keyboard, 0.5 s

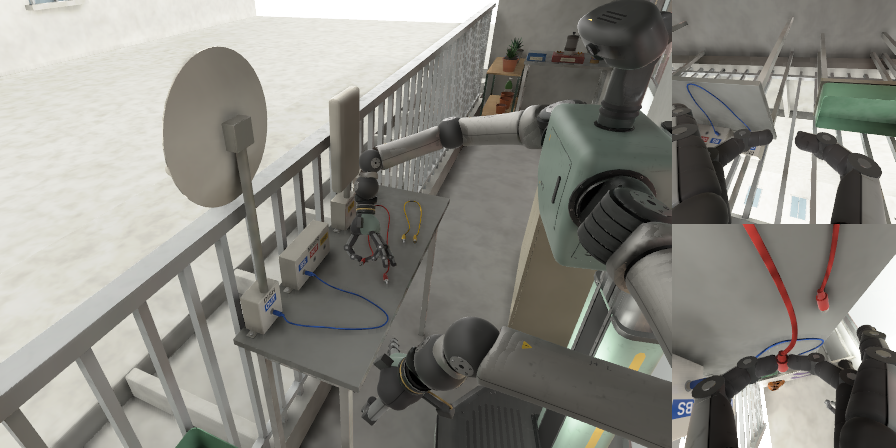R 64 803 1008, -6 77 -63, 93 -19 -32, 8, tips 0 -15 129, 23 86 141, 0 10 130, -23 74 147. L 55 697 483, -35 86 38, -55 14 -82, 22, tips 0 21 129, 23 -101 131, 0 -19 131, -23 -103 129. Base. Camera 866, -2 55 84, 100 3 0

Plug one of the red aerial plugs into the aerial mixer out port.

R> a27 r9 w1 k10 e28 l7 x8 thumb 0 -1 1 index 0 -4 1 middle 0 2 2 ring 0 1 -1
